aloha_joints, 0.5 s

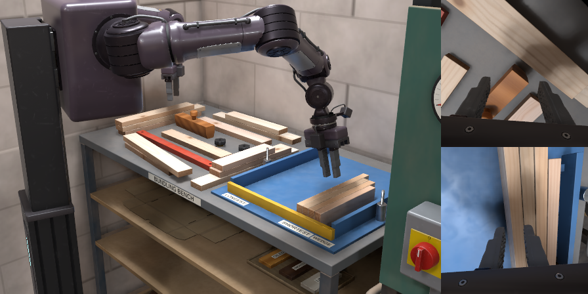R joints 98 23 -126 71 -69 5 -57, 588 -245 99, 7 -24 -97, 26 -93 25, 23. L joints 96 71 -114 62 -75 10 42, 461 585 122, 0 0 -100, 65 76 0, 59. Torso joints 819. Base. Camera -247 -1330 685, 40 84 -36, 90 -43 -1
[1.683, 1.231, -1.983, 1.082, -1.308, 0.175, 0.725, 0.54, 1.719, 0.403, -2.198, 1.244, -1.200, 0.087, -0.992, 0.20, 0.819, 0.000, 0.000, 0.000]

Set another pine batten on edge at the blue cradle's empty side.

[1.688, 1.231, -1.983, 1.082, -1.315, 0.174, 0.724, 0.54, 1.845, 0.452, -2.097, 1.523, -1.255, 0.160, -0.909, 0.20, 0.817, 0.000, 0.000, 0.000]
